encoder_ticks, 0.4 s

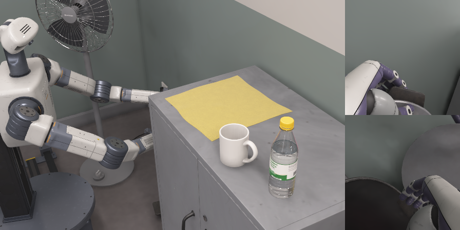R joints 60 6 -93 54 -156 20 -128, 672 94 396, 25 19 -95, 76 57 31, 60, tips 15 9 125, 21 84 126, 4 84 126, -13 85 122, -27 87 109. L joints 47 19 -40 50 -7 16 102, 805 119 600, 51 -82 -26, -79 -33 -51, 15, tips 16 -32 124, 21 -61 125, 4 -61 125, -13 -61 121, -27 -62 110. Torso joints 346. Base. Camera 459 -1611 1689, 9 84 -54, 99 -14 -6
2726,2115,994,2666,273,2272,590,60,15,9,125,21,84,126,4,84,126,-13,85,122,-27,87,109,2580,2259,1592,2614,1968,2235,3210,15,16,-32,124,21,-61,125,4,-61,125,-13,-61,121,-27,-62,110,346,0,0,2048

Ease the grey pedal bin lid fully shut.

2731,2258,1007,2931,269,2348,612,60,15,9,125,21,85,126,4,84,126,-13,85,122,-28,87,109,2482,2282,1660,2734,1894,2269,3157,13,15,-33,124,21,-61,125,4,-61,125,-13,-60,121,-27,-60,109,349,0,0,2048
